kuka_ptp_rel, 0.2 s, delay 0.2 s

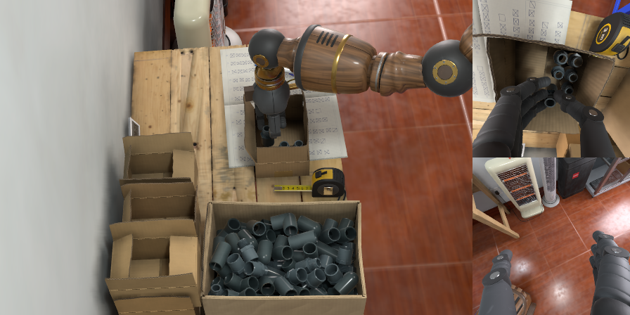R joints 0 15 112 27 -76 74, 556 -246 212, 55 24 -80, 39 -92 -1, 126, tips 0 -75 145, 23 74 147, 0 74 147, -23 74 147. L joints 18 39 60 35 -86 -58, 491 591 99, -4 3 -100, -76 65 4, 8, tips 0 13 144, 23 -10 146, 0 -13 146, -23 -13 146. Torso joints 763. Camera -217 1347 1434, 43 -39 -81, -73 -68 -6

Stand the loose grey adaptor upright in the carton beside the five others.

L: PTP_REL {A1 1.46, A2 -1.40, A3 -3.51, A4 -2.85, A5 1.22, A6 -0.80}
L: GRIP(0.0)
